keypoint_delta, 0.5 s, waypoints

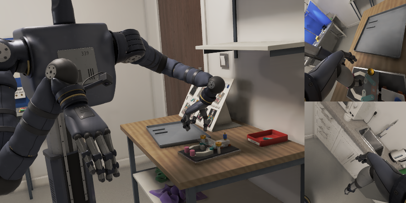R -138 262 634, 0 100 0, 60 0 -80, 96, tips 15 -12 123, 21 106 124, 4 106 125, -13 107 122, -28 104 102. L 159 413 1324, 1 100 0, 88 -1 -48, 64, tips 15 -8 124, 23 -87 125, 7 -87 125, -10 -40 66, -22 -39 59. Base. Camera 524, -2 20 98, 100 9 0

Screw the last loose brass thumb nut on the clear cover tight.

R500500500 L401499437514499492487499507t500508500i500493500m500492500r500500499l500500500 B500500500
